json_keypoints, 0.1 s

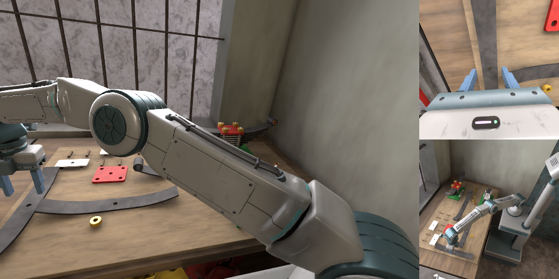R 477 581 65, 0 0 -100, 1 -100 0, 57. Base. Camera -32 256 462, 86 -27 -44, -25 -96 11
{"arm": {"points": [476.7, 580.6, 185.3, 476.3, 619.2, 65.4, 476.7, 542.4, 65.2]}, "base": [0.0, 0.0, 0.000]}

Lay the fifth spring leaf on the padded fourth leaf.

{"arm": {"points": [476.1, 580.0, 179.1, 475.7, 618.6, 59.2, 476.1, 541.8, 59.0]}}
